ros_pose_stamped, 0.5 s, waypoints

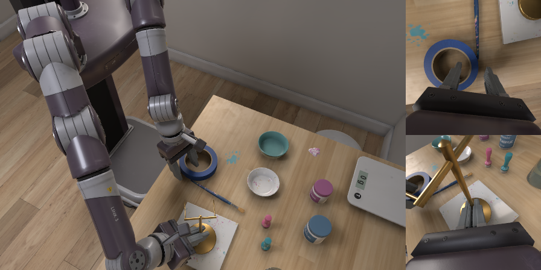R 566 -367 802, 37 69 -62, 88 -47 0, 7. L 438 -214 788, 27 -9 -96, -33 -95 0, 53. Camera 698 -604 1610, -27 51 -82, 89 46 0
right_pose: {position: {x: 0.5662, y: -0.3667, z: 0.8020}, orientation: {x: -0.771, y: -0.462, z: -0.376, w: 0.225}}
right_gripper: {position: 0.0066}
left_pose: {position: {x: 0.4377, y: -0.2143, z: 0.7878}, orientation: {x: 0.976, y: -0.164, z: 0.145, w: 0.024}}
left_gripper: {position: 0.0526}

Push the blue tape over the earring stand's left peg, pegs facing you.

right_pose: {position: {x: 0.5660, y: -0.3672, z: 0.8021}, orientation: {x: -0.772, y: -0.462, z: -0.376, w: 0.223}}
right_gripper: {position: 0.0000}
left_pose: {position: {x: 0.4376, y: -0.2143, z: 0.7858}, orientation: {x: 0.975, y: -0.164, z: 0.147, w: 0.025}}
left_gripper: {position: 0.0126}
